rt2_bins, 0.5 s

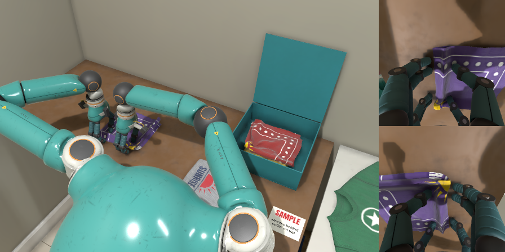R 349 295 18, 0 8 -100, -100 0 0, 38, tips 0 -28 146, 12 28 146, -12 27 146. L 351 401 18, 1 -5 -100, 100 -1 1, 38, tips 0 28 146, 12 -29 147, -12 -26 147. Base. Camera -302 -306 897, 65 35 -68, 48 -88 0

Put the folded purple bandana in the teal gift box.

0 133 128 128 128 128 128 210 128 133 128 128 125 128 128 124 128 133 128 128 128 128 128 214 128 123 128 128 131 128 128 134 128 128 128 128
